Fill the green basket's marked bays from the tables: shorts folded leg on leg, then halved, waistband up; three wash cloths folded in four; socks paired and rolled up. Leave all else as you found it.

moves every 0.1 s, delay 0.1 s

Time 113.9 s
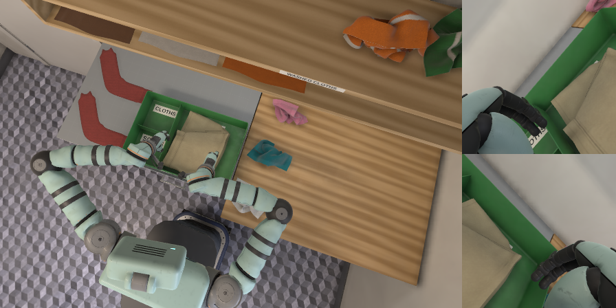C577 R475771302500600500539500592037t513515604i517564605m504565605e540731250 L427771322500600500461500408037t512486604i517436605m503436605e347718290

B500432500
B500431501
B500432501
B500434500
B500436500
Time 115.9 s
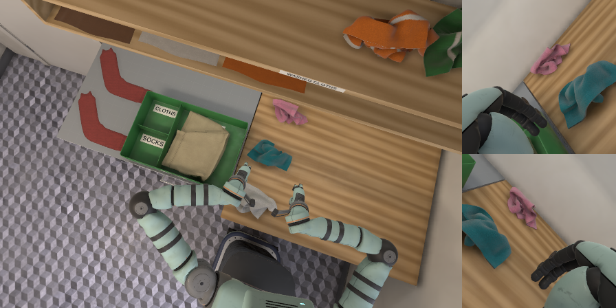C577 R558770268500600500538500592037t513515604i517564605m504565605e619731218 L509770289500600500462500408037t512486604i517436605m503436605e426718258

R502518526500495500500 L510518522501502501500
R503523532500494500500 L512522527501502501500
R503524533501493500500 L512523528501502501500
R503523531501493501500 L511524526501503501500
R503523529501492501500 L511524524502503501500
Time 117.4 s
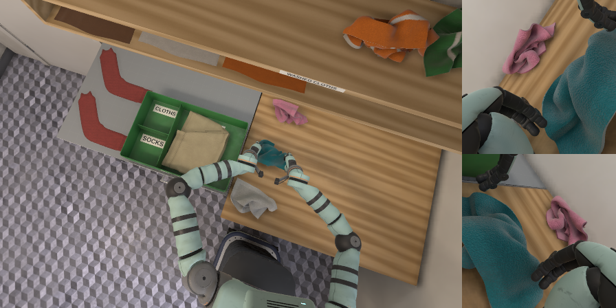C577 R560810307499600499506501600037t513515604i517564605m504565605e603761223 L523810321493600503451500413037t512486604i517436605m503436605e449742272

R499516503 L501515502
R500510500 L501510499
R500507498 L501508499
R501507498 L500506499
R501507499 L500503499
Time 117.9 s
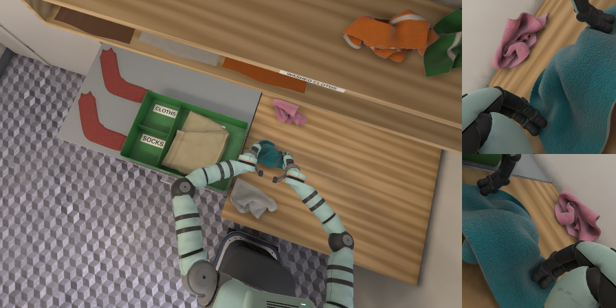C577 R560818309499600500506500600036t513515604i517564605m504565605e599765223 L524819323494600504451500413037t512486604i517436605m503436605e452748272

R501507499 L501502499
Ri501501501 L501502500
Ri501502501m500499501 Li501500500
hold
Lt501500500
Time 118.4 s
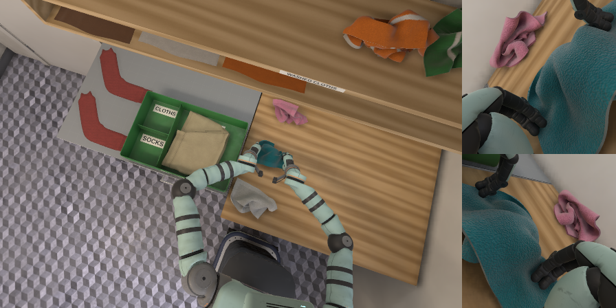C577 R560818309499600502506498600035t513515604i518563605m504564606e599766223 L524820323494600504451501413037t512486604i518436605m503436605e452749272

R500505498t500502500i501499501m500497500
R500500498498499500500t500503500i500499501m500498500 Lm500499500
R501494498499498500500t501513498i500492499m500495498
R501491497t500501500i500499500m500499500
R500490496500498499500t500509498i500493499m500495499 Lt502499501
R500492495501497500500t499497501i500501501m500500501 Lt502498501
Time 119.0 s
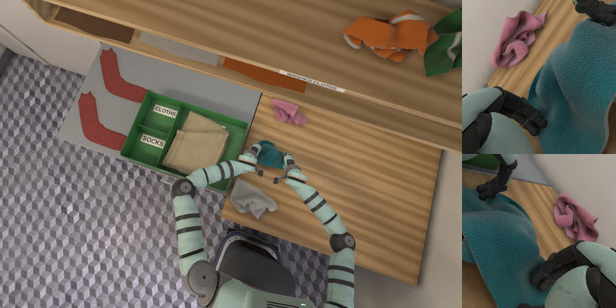C577 R560816309500600502504498600025t513522604i517559605m504560605e601765223 L524820323494600504451500413037t512487604i518437605m503436605e452749272

R500496494501496500500 Li500498500
R501500493502496500500
R501502493502496500500i500501500
R501503495501497500500
R500504497501498500500t500499500
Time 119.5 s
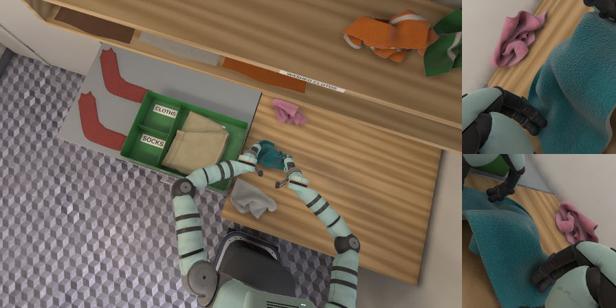C577 R560816306500600505497495600027t513520604i517560606m504560606e605766221 L524819323494600504451500413037t513486605i518437605m503436605e452749272

R500505499 Lt501498499i500498500
R501506499 Li500498501
R500506499
R500505499 Li500498501
R500503499 Lt501499500
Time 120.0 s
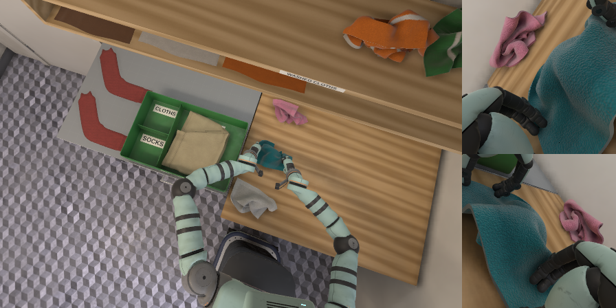C577 R560819306500600506495494600028t512519604i517560606m504560606e605768220 L524819323494600504451500413036t513485604i518436605m503436605e452749272

L500501499
hold
Rm500499499 Lt501500500
Rt501503500i500496500m500497500 Lt501497500i500503500m500502500
Rt500505500i500494500m500495500 Lt500496500i500506500m500505500
Ri500494500
Rt500505500i500494500m500495500 Lt500496500i500507499m500505500
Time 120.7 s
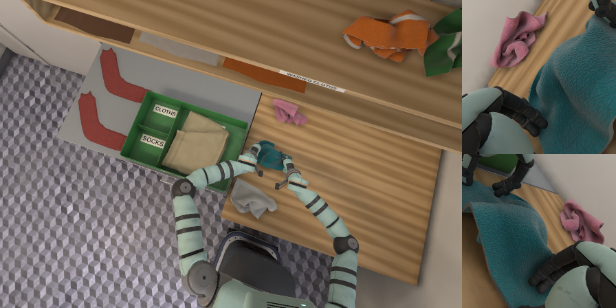C577 R560819306500600506495494600022t512521604i517556606m504556605e605768220 L524819323494600504451501413031t513483604i518439606m503438605e452749272

Rt500504500i500494500m500495500 Lt500496500i500507499m500505500
Rt500504500i500493500m500495500 Li500506500m500505500
Rt500505500i500493500m500495500 Lt500496500m500505500
Rt500506500i500493500m500495500 Lt500496500i500505500m500505500
Rt501506500i500492499m500495500 Lt500496500i500506500m500505500
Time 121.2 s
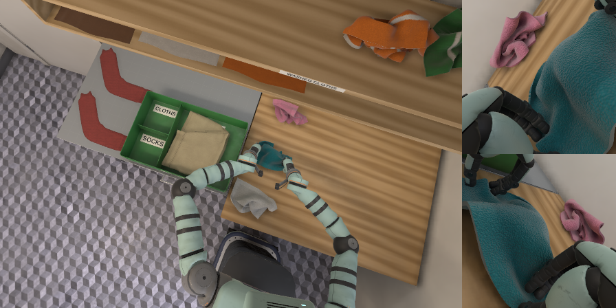C577 R560819306500600505495495600011t512525605i517547606m504550606e605768220 L524819323494600504451501413021t513479604i518446606m503446605e452749272

R501502499t501507500i500492498m500494500 Lt500495500i500506500m500505500
Rt500502499m500494499 Lt500495500i500506500m500505500
Rm500493499 Lt500495500i500507500m500505500
Ri500497499m500493499 Lt500495500i500507499m500505500
Lt500494500i500509498m500506500
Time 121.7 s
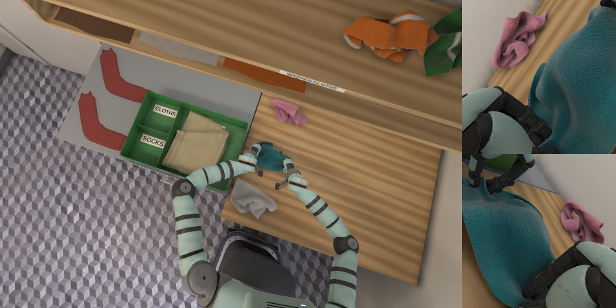C577 R560819306500600506495494600003t512526605i518540605m503543606e605768220 L524819323494600504451501413008t512474605i518453607m503453606e452749272

Rt501510498i500496499m500499499 Lt500493499i500506498m500506499
Rt502521493i498489495m501495497 Lt500497499i500503499m500506499
Rt504532486i497483490m501491494 Lt501491498i499506498m500503499
Rt504530485i497483490m501490494 Lt502478492i498513494m501507496
Lt504468486i498520490m501510494
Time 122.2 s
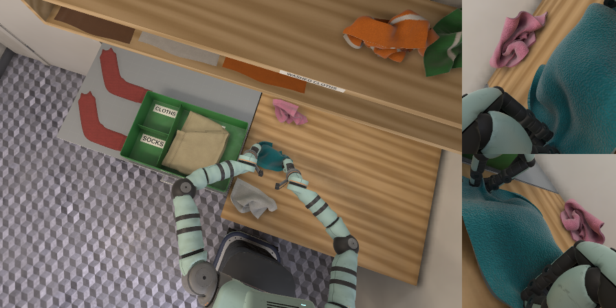C577 R560820306500600505495495600000t510536602i518535603m503538603e605768220 L524819323494600504451500413004t512474605i518457606m503457606e452749272

Rt506522488 Lt505465483i496521489m501512493
Li494519490
Li496520489
Rt506522488 Li497521488
hold
Rm502492496
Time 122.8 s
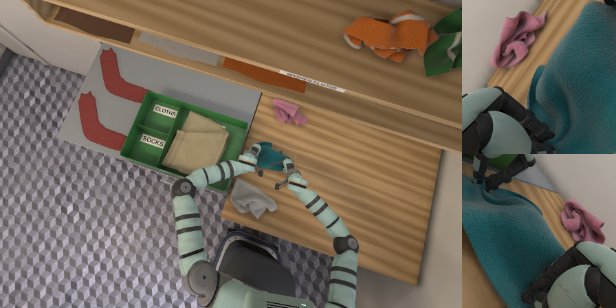C577 R560820306500600506495494600000t510539602i517535603m502538603e605768220 L524819323494600504451500413000t511471605i518458605m502457606e452749272

R501499499i497485490
R501496499 L500497499
R501492498 L500493498
R502489498i497486491 L500490497
R502487497 L500488497
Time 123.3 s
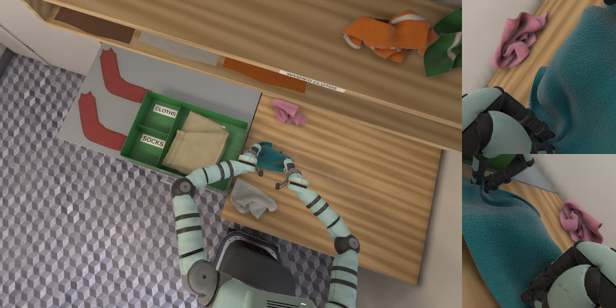C577 R560818306500600505495495600000t511539602i517534602m503539604e605768220 L524818323494600504451500413000t511470605i518458606m502457606e452748272

R502487496e505492501 L500487497
R502487497 L501486497
R503488497 L501487497
R503488497i498488493m501493495 L500488497
R502489498t505519490i498490494m501494496 L500489497
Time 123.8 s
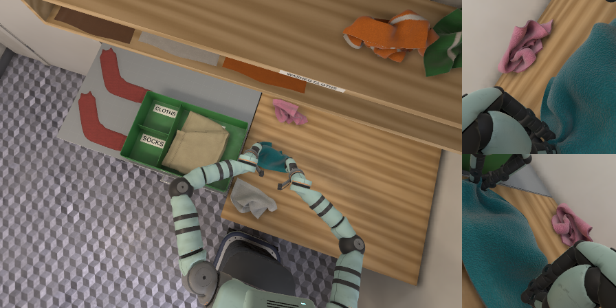C577 R562812305500600506495494600000t511539602i517534602m503539604e609764220 L524812322494600504451500413000t511470605i518458606m502457606e450745272

R501490498t503512494i499495497m500497498 L500490498
R501493498t502504498i501500500m500499500 L501494498
Rt501496501i502504502m499502501 L501497498
Rt500496501
Ri501502501
Rt500497500
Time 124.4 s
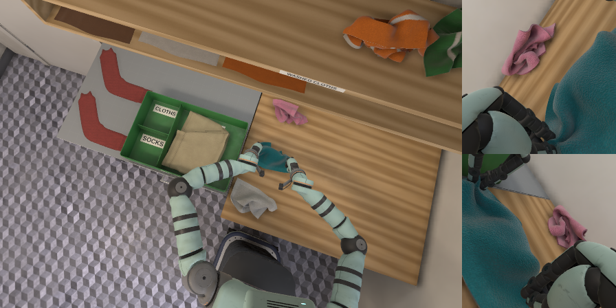C577 R562809304500600505495495600000t511537602i519539605m502541605e610762220 L524809322494600504451500413000t511470605i518458606m502457606e449743272

hold
R501499498
R502499498
hold
hold
hold
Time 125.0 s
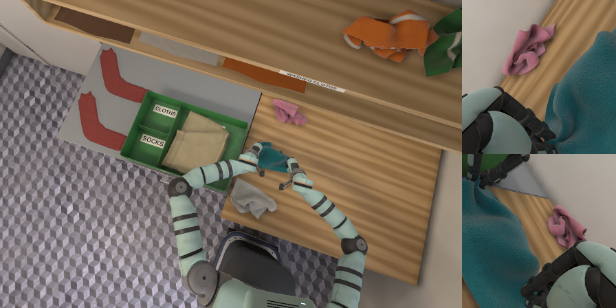C577 R562809304500600505495495600000t511535602i520540605m502542605e610762220 L524809322494600504451500413000t511470605i518458606m502457606e449743272

R500498499500496500500t500498501i500502501m500502501
R500498499500492500500t500489503i501510503m500511502
R501499500499490500500t500480502i501522502m499520501
R501500500499490500500t501479501i500523501m500520500
R500499500500490500500i499517500m501512499
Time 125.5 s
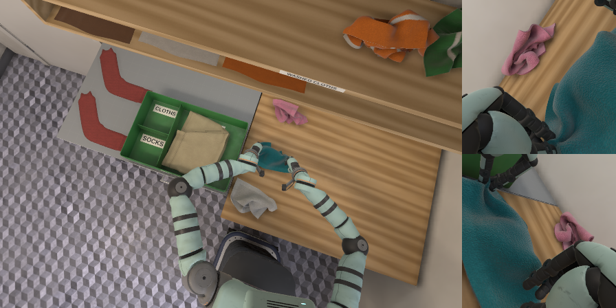C577 R563809305499600504483496599020t511521604i521554608m502556607e611762220 L524809322494600504451500413000t511470605i518458606m502457606e449743272

R500500499499489500500t501493500i498510498m501508499 L500498499
R500501499499488500500
R500501500500488500500
R500501500500488500500
R500501499499488500500t501500501i499500500m501500500
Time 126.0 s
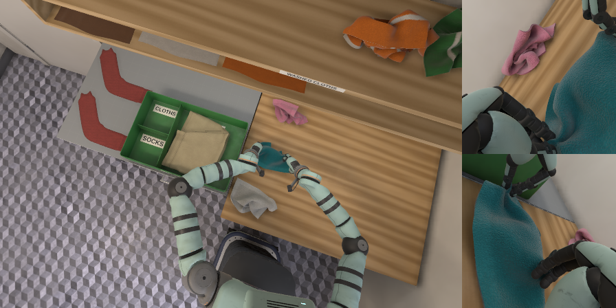C577 R562810305499600503462497592043t512511604i519567605m503567605e611762220 L524809322494600504451500413000t511470605i518458606m502457606e449743272

R500502499499488499500t501500500m501500500
R501503499499488499500
R501503499499487500500
R500502499500487500500
R500503498500489499500
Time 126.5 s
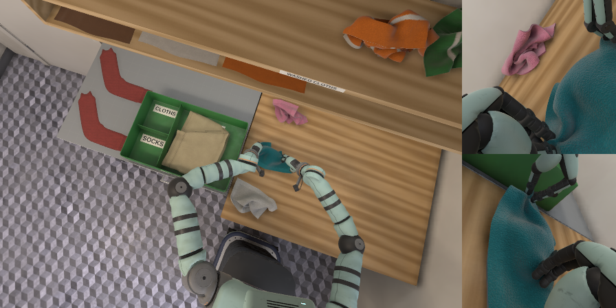C577 R562813306499600501441499581043t512511604i518567606m504567605e608763220 L524809322494600504451500413000t511470605i518458606m502457606e449743272

R500504498499491500500
R500505498499494500500
R500505499
R500506498
R500506498
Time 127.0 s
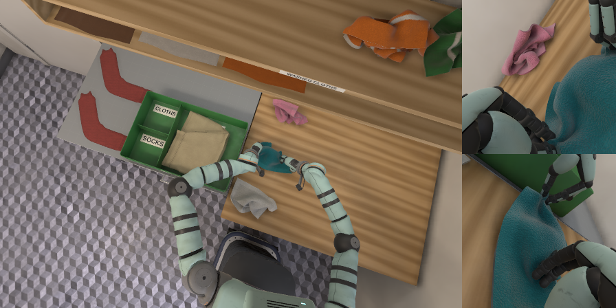C577 R562816306500600500432500573043t512511604i518567606m504567605e604765221 L524809322494600504451500413000t511470605i518458606m502457606e449743272

R500505498
R501504498
R501504498
R501505498
hold
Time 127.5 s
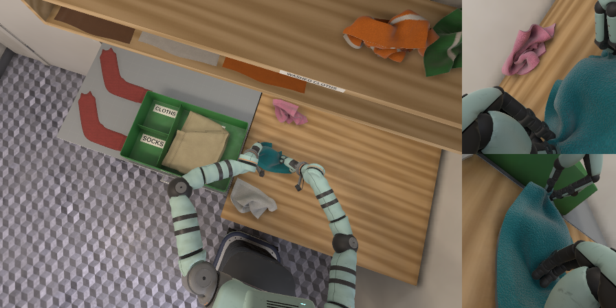C577 R562819306499600500432499573043t512511604i518567605m504567605e603766221 L524809322494600504451500413000t511470605i518458606m502457606e449743272

hold
Rm499500500
R501501498
R501496498499497499500
R501491498499495499500i501499500
R500488498500494500500m500501501
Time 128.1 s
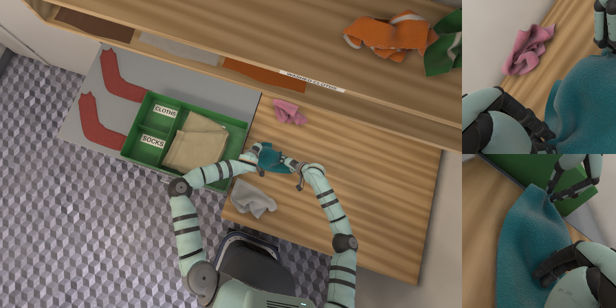C577 R562818306499600501431499572043t512511604i517568605m503567605e603766221 L524809322494600504451500413000t511470605i518458606m502457606e449743272

R499488497500492500500
R499493496500489500500
R498497495500487500500i499500500
R497498494500485500500m500499500
R497499493500483499500
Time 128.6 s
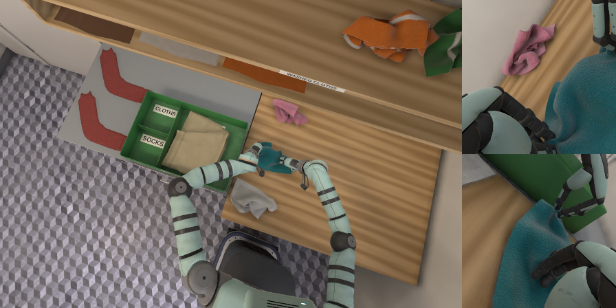C577 R562815305499600500417499556043t512511604i518567605m503568606e601765223 L524809322494600504451500413000t511470605i518458606m502457606e449743272

R497500494500482499500
R497500495500485500500
R498501495500490500500
R500502496500495500500
R501504497
